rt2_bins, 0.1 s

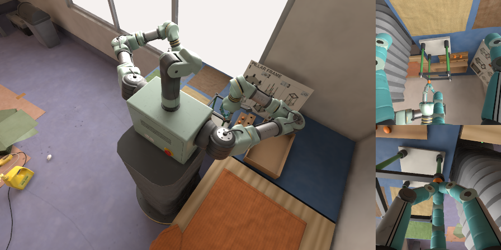R 326 -143 1035, 1 0 -100, -92 39 -1, 0, tips 0 -7 147, 6 4 148, -7 4 147. L 452 231 1051, -9 -54 -84, 93 26 -27, 142, tips 0 82 147, 71 -41 147, -71 -41 147. Base. Camera -314 -267 1875, 47 26 -85, 58 -81 7

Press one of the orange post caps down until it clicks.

0 128 128 126 128 128 128 254 128 128 128 128 128 128 128 128 128 128 128 128 128 128 128 0 128 128 128 128 128 128 128 128 128 128 128 128
